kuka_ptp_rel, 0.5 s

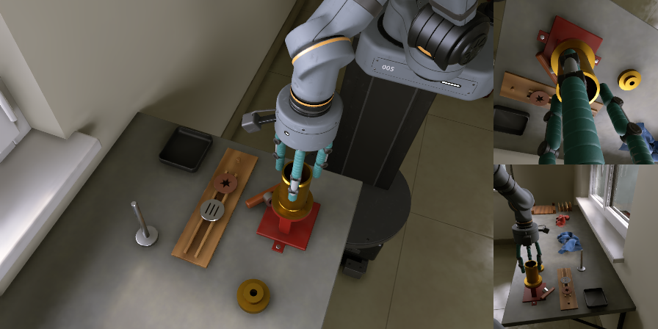R joints -19 52 20 117 -13 50 155, 474 -125 167, 0 0 -100, 37 93 0, 66. Torso joints 715. Base. Camera 929 -47 826, -55 -21 -81, -37 93 1

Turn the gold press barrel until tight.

PTP_REL {A1 7.44, A2 -10.11, A3 -2.57, A4 4.23, A5 0.57, A6 -2.21, A7 -59.47}
GRIP(65.6)
